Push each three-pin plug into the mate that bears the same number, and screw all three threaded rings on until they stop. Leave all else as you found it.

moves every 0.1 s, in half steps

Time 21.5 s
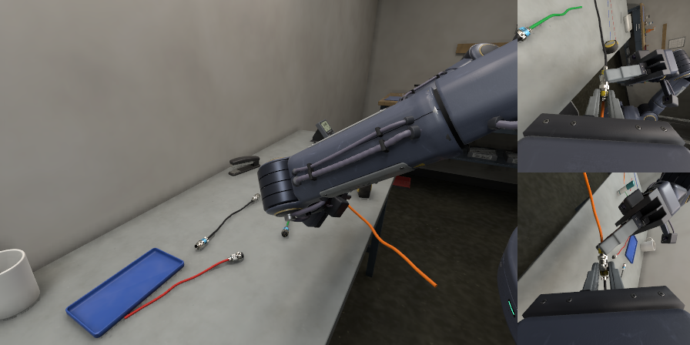C523 R540571384434559453436424493017e645508443 L543570377560546565551415513014e564500305

L506498492498492501510
L505498495498496501505
hold
hold
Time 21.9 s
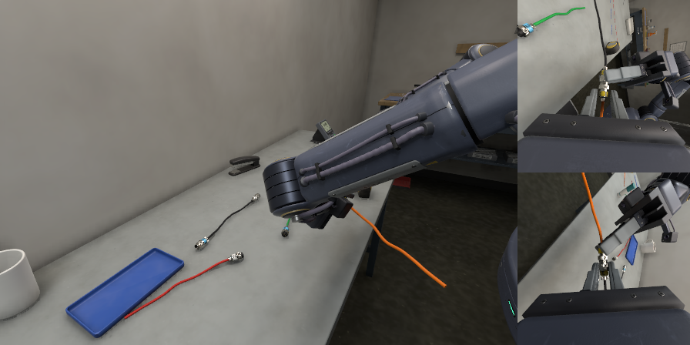C523 R541571383435559452436424493017e645509443 L544570376558547566551416516019e565498304

L501498498
L504496493
L503496489
L502498491
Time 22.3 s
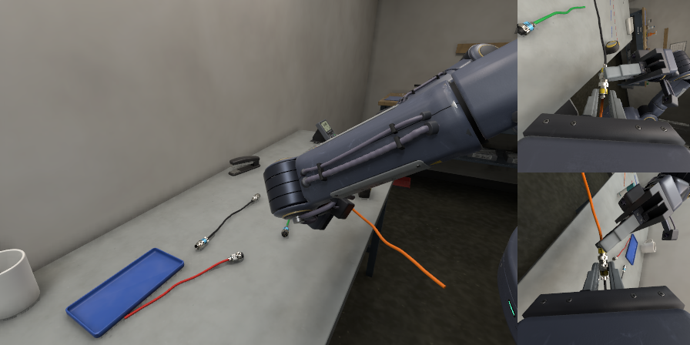C523 R541571383435559452436424493017e645509443 L544570375558547566551416516019e566497303

hold
hold
L502498499500500500481
hold
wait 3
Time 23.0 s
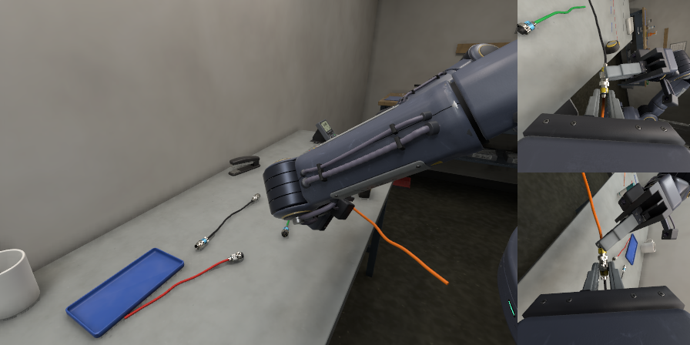C523 R541571383435559452436424493017e645508443 L544570375558547566551415516014e566497303

hold
hold
L501500504
L500498508502500499500
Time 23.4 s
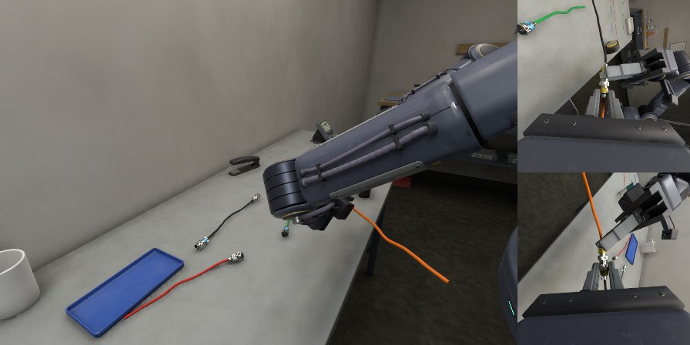C523 R540571383435559453436424493017e645508443 L544570375558547566551415515014e566498303

L501498512502500501500
L502498514502500501500
L502498514504502501500
L500496515
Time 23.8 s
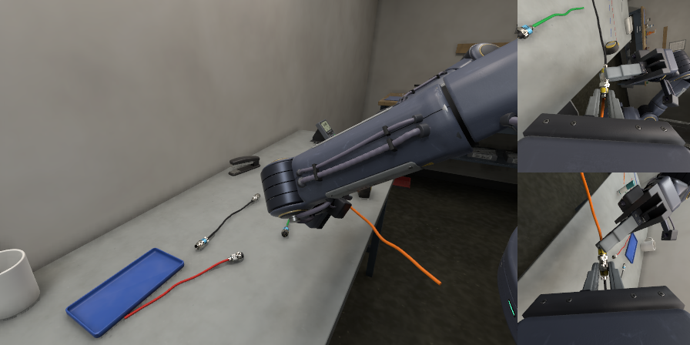C523 R540571384434559453436424493017e645508443 L544570377559547566552415514014e565498304

L501496512
hold
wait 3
L504496499
L506496490502498501513
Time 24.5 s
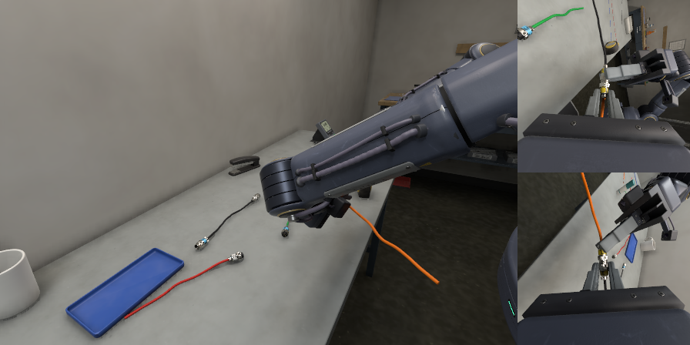C523 R540571384434559453436423493017e645508443 L543570376559547566552415514014e565499304

L506496492
hold
hold
hold
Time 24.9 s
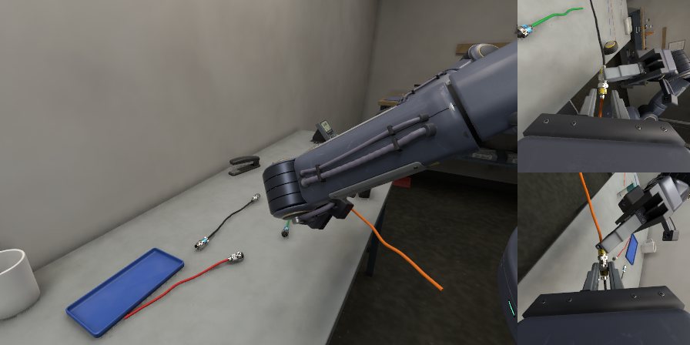C523 R541571383435559452436424493017e645509443 L544570376558546567552416513027e565498303

R502498499501500502500 L501500498496506499500
R502498499502502506500 L502500499490514501500
R502498501503502510500 L501502502484524502500
R502498499503502512500 L501502504478532504500
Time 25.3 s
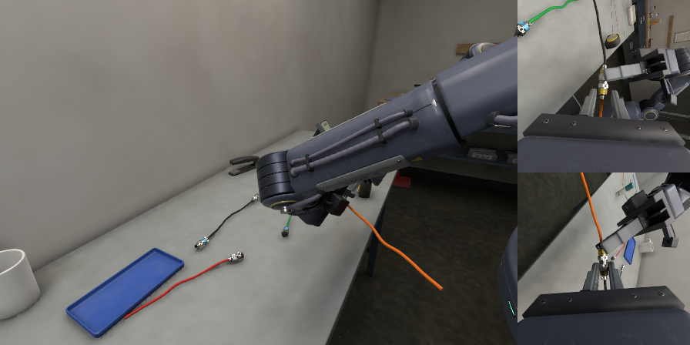C523 R541571383432557453439421492017e645508443 L544570376564551557554417514027e564500307

R501498502503504512500 L501502504476538504500
R502498499504504514500 L501502504479540506500
R504496499504504514500 L501502504479540506500
R504496499503504512500 L503500505479534506500
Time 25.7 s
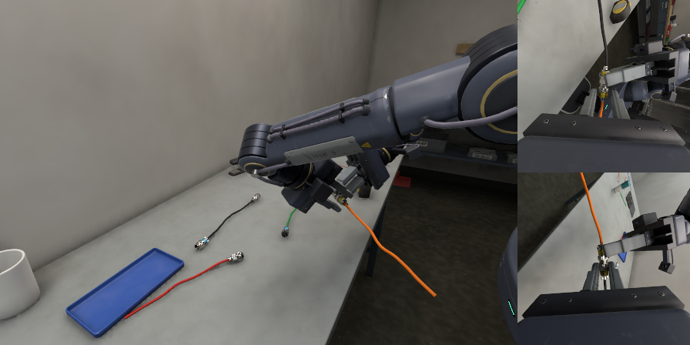C523 R541571383426551457446416492017e646505441 L543571377575561527560421511027e561507320

R502496499503504510500 L503498503483526505500
R502498499502502506500 L502498501491518504500
L502500499496508501500
R504498499501500502500 L502500499498502501500
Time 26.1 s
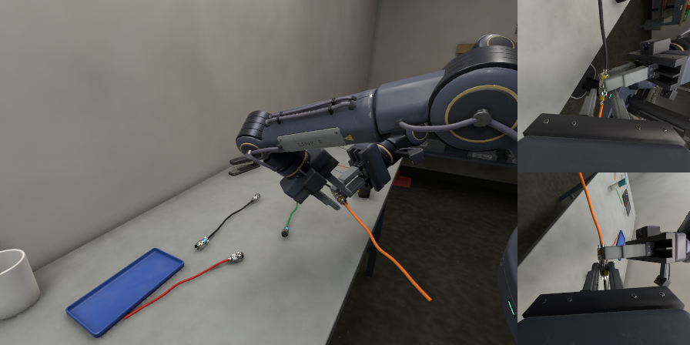C523 R541570383423548459450414492017e646503439 L543571377576565511564424509027e560511326

hold
R501498498
hold
hold
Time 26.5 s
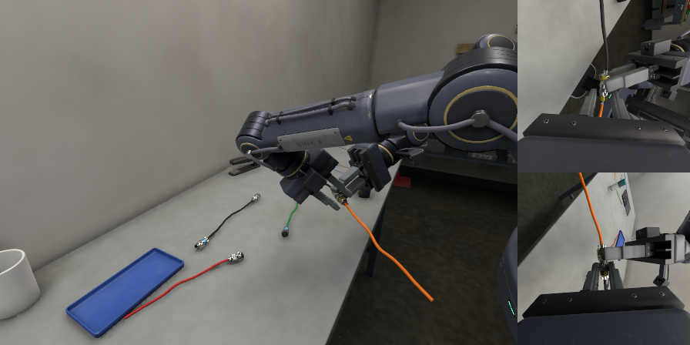C523 R541570383423548459451413492017e646503439 L543571377575565511564424509027e560511327

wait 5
L499502498502500499495
L498508501504500501500
L515518502
L534528506
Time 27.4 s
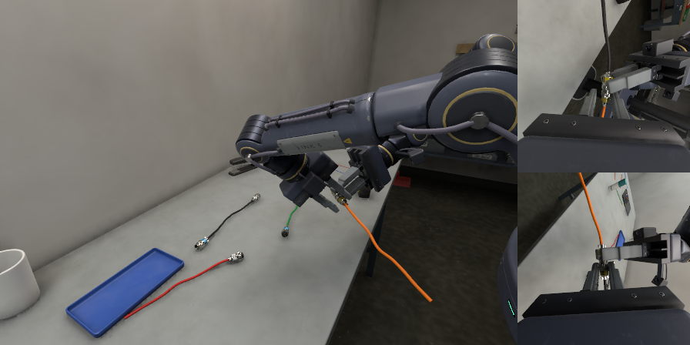C523 R541571383423548459450414492017e646503439 L543572378575565512564424508027e560511326

R502496499 L541536506
L541532506
L532516504
L515494502
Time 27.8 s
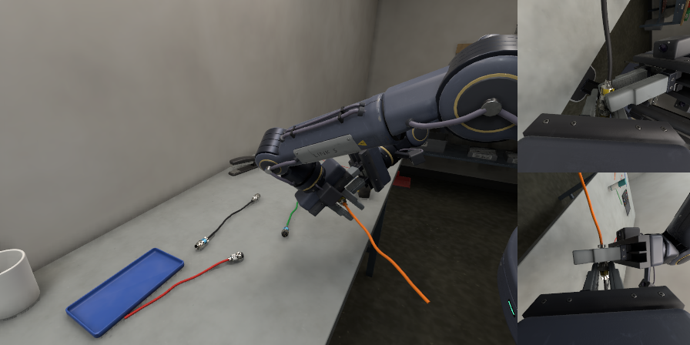C523 R541571383422548459451413492017e646503439 L552579379575565512564424508022e562508326

L491476498
L471466493
L461460492
L463464493
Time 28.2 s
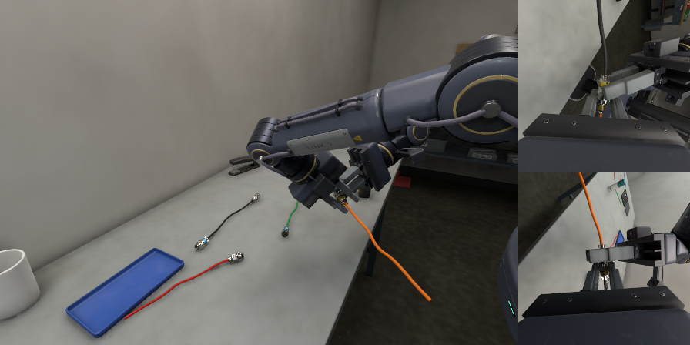C523 R541570383422548459451413492017e647503439 L547573378575565512564424508023e561509326

L474482496
L489504499
L513522501
L532532502
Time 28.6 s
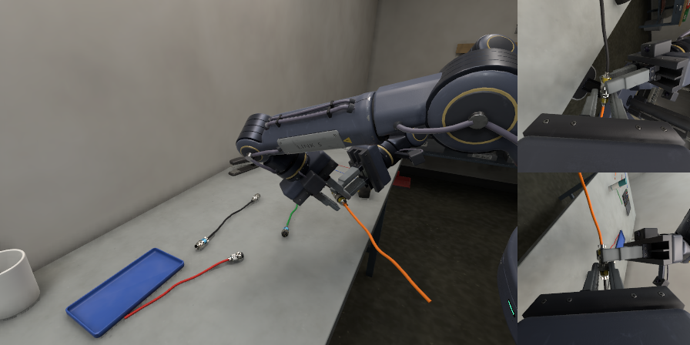C523 R541571383423548459450414492017e646503439 L544573378575565512564424508022e560511327

L543536505
L543534505
L532514504
L516494500
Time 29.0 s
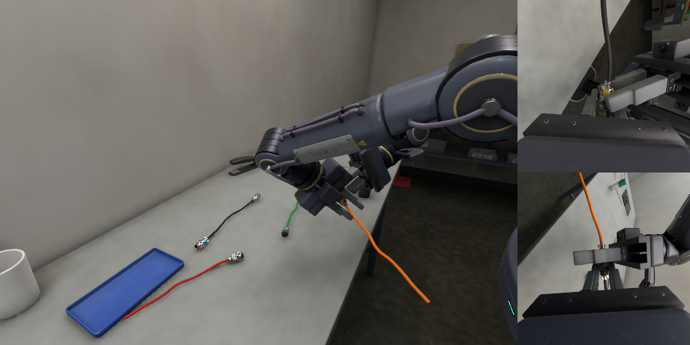C523 R541571383422548459451413492017e646503439 L552579379575565512564424508022e563508326

L491476496
L471466493
L461462494
L463464493
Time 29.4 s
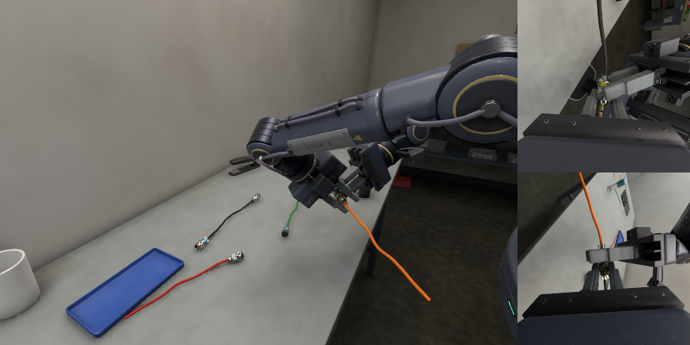C523 R541570383422548459451413492017e647504439 L547573379575565512564424508023e562509326

L474482494
L489504497
L513522501
L534532504
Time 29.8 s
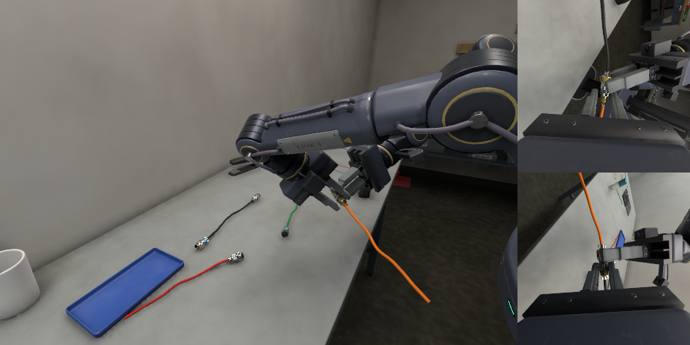C523 R541571383423548459450414492017e646503439 L544573378575565512564424508022e560511327

L543536505
L543534505
L530514503
L516494500
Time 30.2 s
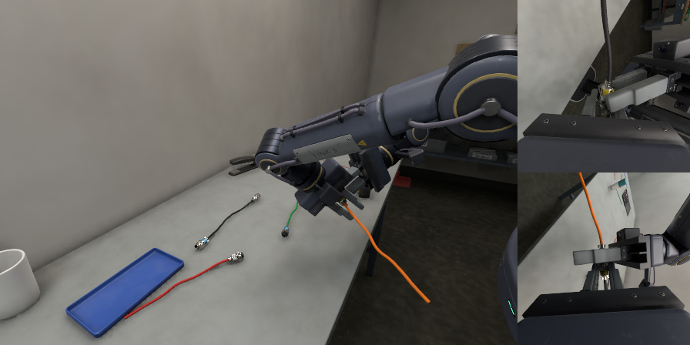C523 R541571383422548459451413492017e646503439 L552579379575565512564424508022e563508326

L491476498
L472466495
L461460494
L463464493
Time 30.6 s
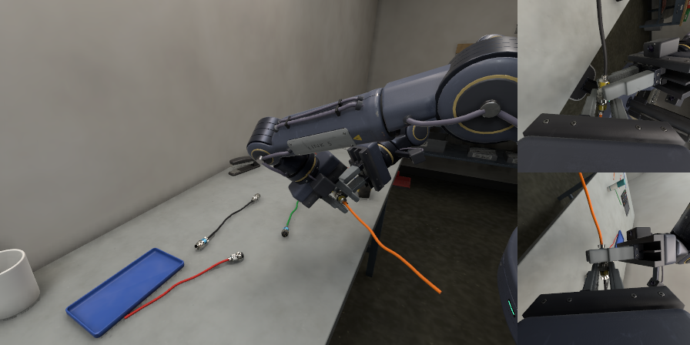C523 R541570383422547459451413492017e647504440 L547573379575565512564424508022e562509326

L474484494
L489502497
L512522499
L532532504
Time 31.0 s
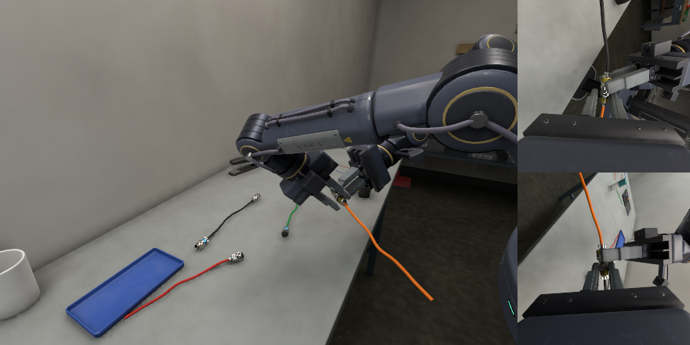C523 R541571383423548459450414492017e646503439 L544573378575565512564424508023e560511327

L543536505
L541532506
L530514503
L515494500
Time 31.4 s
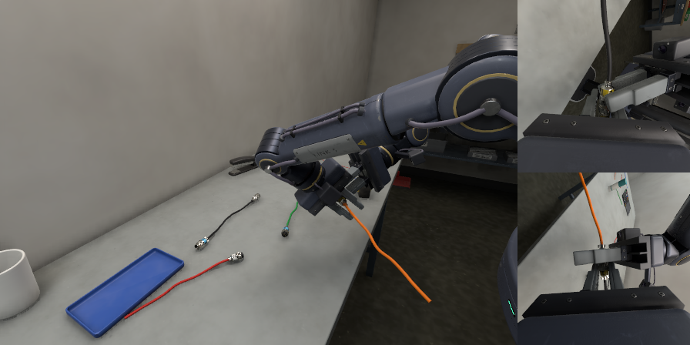C523 R541571383422548459451413492017e646503439 L552579379575565512564424508022e563508327

L493476498
L471466493
L461460492
L463466493
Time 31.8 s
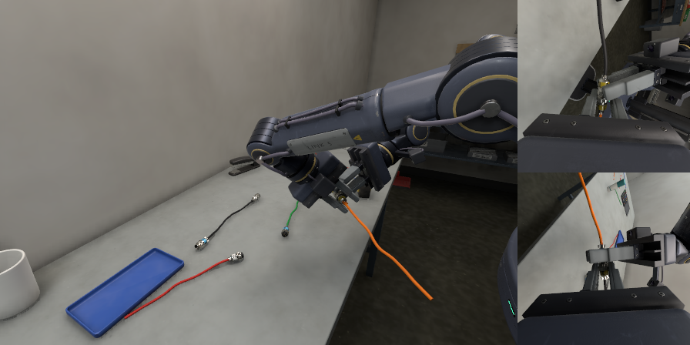C523 R541570383422548459451413492017e647503439 L547573379575565512564424508023e562509326

L474482494
L489502497
L513522501
L532532504
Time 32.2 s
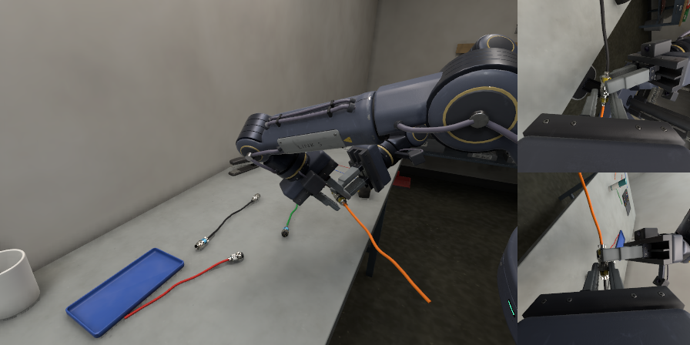C523 R541571383423548459450414492017e646503439 L544573378575565512564424508022e560511327

L543536505
L541532506
L532516502
L516494500
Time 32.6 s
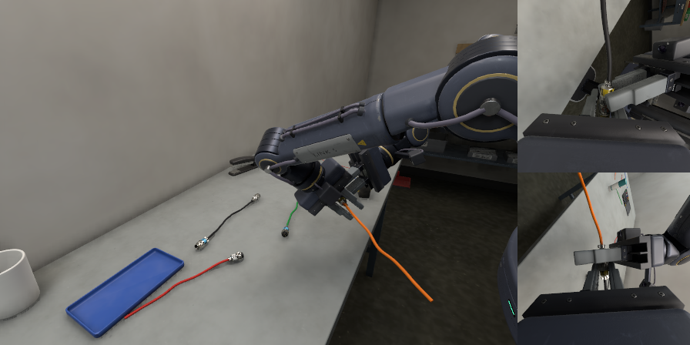C523 R541571383423548459451413492017e646503439 L552579379575565512564424508022e563508327

L493476498
L472466495
L461460492
L461464492
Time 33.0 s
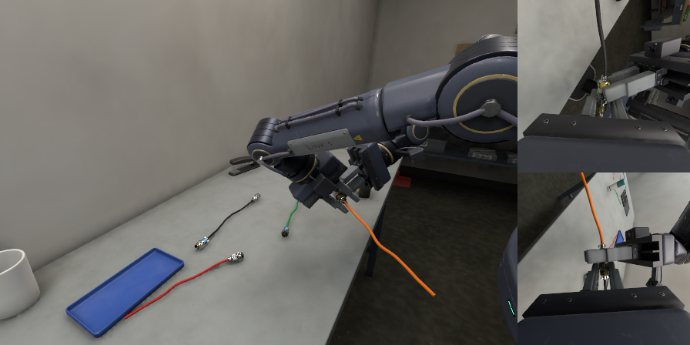C523 R540570383422547459452413492017e647504440 L547573379575565512564424508022e562509326

L472482495
L487504497
L513522501
L532532504
